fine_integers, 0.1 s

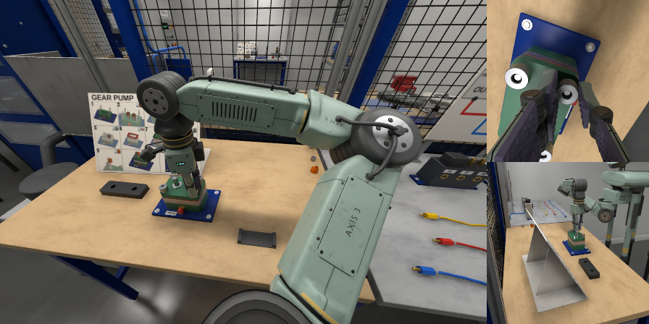R 509 207 961, 0 0 -100, -93 -38 0, 20. Base. Camera 240 16 1296, 76 14 -63, 18 -98 0
50928,20707,96069,-26053,17528,13,1982,0,0,0

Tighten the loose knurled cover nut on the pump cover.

50928,20696,96074,-27744,14709,16,3482,-2,1,-1
